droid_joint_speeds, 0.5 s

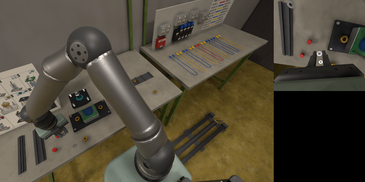R joints -10 36 41 113 -34 44 56, 384 321 56, 0 0 -100, 27 -96 0, 19. Torso joints 533. Base. Camera -3 110 678, 53 -33 -78, -53 -85 0

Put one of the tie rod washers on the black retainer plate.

[0.30, -0.27, 0.20, -0.12, 0.30, 0.33, -0.37, 0.86, 0.000, 0.000, 0.000, 0.000]
